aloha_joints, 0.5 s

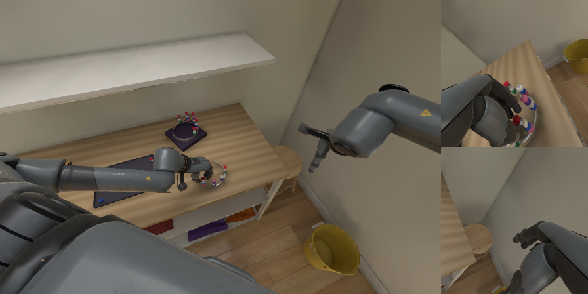R joints 70 71 -66 118 -125 81 -98, 520 -144 1073, 0 0 -100, 96 -28 0, 96, tips 17 -13 122, 29 106 123, 6 107 125, -18 107 121. L joints 4 79 -53 128 22 -30 40, 411 220 870, -1 0 -100, -83 56 1, 20, tips 17 -28 124, 25 -65 125, 6 -65 125, -13 -40 66. Torso joints 752. Camera 121 28 1501, 58 23 -78, 36 -93 0
[0.079, 1.376, -0.924, 2.230, 0.381, -0.529, 0.707, 0.21, 0.017, -0.028, 0.124, 0.025, -0.065, 0.125, 0.006, -0.065, 0.125, -0.013, -0.040, 0.066, 1.219, 1.231, -1.144, 2.067, -2.187, 1.413, -1.702, 1.00, 0.017, -0.013, 0.122, 0.029, 0.106, 0.123, 0.006, 0.107, 0.125, -0.018, 0.107, 0.121, 0.752]

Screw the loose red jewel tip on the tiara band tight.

[-0.117, 0.815, -0.771, 2.199, -0.184, -1.424, 1.497, 0.21, 0.017, -0.028, 0.124, 0.025, -0.065, 0.125, 0.006, -0.065, 0.125, -0.013, -0.040, 0.066, 1.220, 1.230, -1.144, 2.065, -2.186, 1.414, -1.704, 1.00, 0.017, -0.013, 0.122, 0.029, 0.106, 0.124, 0.006, 0.107, 0.125, -0.018, 0.107, 0.121, 0.752]
